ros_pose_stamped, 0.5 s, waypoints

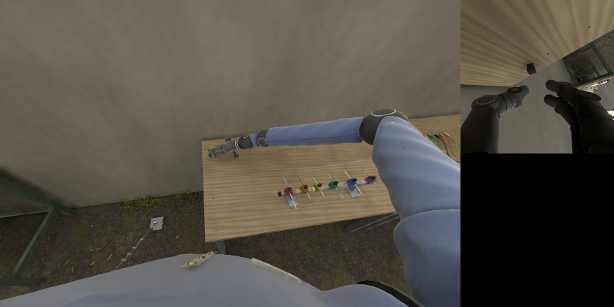R 766 215 81, 13 82 -55, -89 35 31, 28, tips 0 -26 176, 15 25 178, -15 24 178. Base. Camera 135 6 831, 63 10 -77, 16 -99 0
pose: {position: {x: 0.7656, y: 0.2147, z: 0.0813}, orientation: {x: -0.436, y: 0.766, z: 0.370, w: 0.294}}
gripper: {position: 0.0279}
thumb: {thumb_x: 0.0000, thumb_y: -0.0257, thumb_z: 0.1765}
index: {index_x: 0.0152, index_y: 0.0251, index_z: 0.1782}
middle: {middle_x: -0.0152, middle_y: 0.0243, middle_z: 0.1775}
base: {forward: 0.0000, left: 0.0000, turn_left: 0.000}

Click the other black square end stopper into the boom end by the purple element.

pose: {position: {x: 0.7740, y: 0.2281, z: 0.0624}, orientation: {x: -0.429, y: 0.762, z: 0.377, w: 0.306}}
thumb: {thumb_x: 0.0000, thumb_y: -0.0252, thumb_z: 0.1758}
index: {index_x: 0.0152, index_y: 0.0254, index_z: 0.1782}
middle: {middle_x: -0.0152, middle_y: 0.0241, middle_z: 0.1775}
base: {forward: 0.0000, left: -0.0001, turn_left: -0.001}
